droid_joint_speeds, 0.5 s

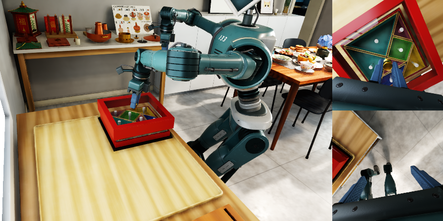R joints 101 51 -85 121 -77 98 -109, 374 -185 236, 0 0 -100, 0 -100 0, 110. L joints 105 48 -113 114 -94 70 56, 448 190 128, 17 -3 -98, -18 -98 0, 21. Torso joints 363. Base. Camera 255 1090 617, 6 -87 -49, -99 -11 8

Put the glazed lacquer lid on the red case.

[0.00, 0.00, 0.00, 0.00, 0.00, 0.00, 0.00, 0.00, -0.03, -0.01, -0.01, -0.01, -0.03, -0.02, 0.01, 1.00, 0.000, 0.000, 0.000, 0.000]
